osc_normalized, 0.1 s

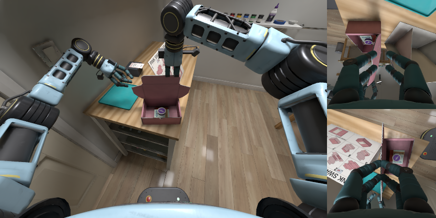R 564 -34 275, 30 0 -95, -95 -2 -30, 0, tips 19 -6 130, 19 4 130, -19 4 131, -19 -5 131. L 614 186 202, 2 -71 -70, 100 2 2, 19, tips 18 17 131, 19 -17 131, -19 -18 131, -19 17 131. Base. Head 0 50. Camera 131 1 548, 64 0 -77, 0 -100 0

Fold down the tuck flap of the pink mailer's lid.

[-0.006, -0.003, -0.011, -0.001, -0.021, 0.000, 1.00, 0.000, 0.000, 0.000, 0.000, 0.000, 0.000, 0.000, 0.000, 0.000, 0.000, 0.000, 0.000, 0.000, 0.000, 0.000, 0.000, 0.000, 0.000, 0.66, 0.000, 0.000, 0.000, 0.000, 0.000, 0.000, 0.000, 0.000, 0.000, 0.000, 0.000, 0.000, 0.000, 0.000, 0.000, 0.000, 0.000]
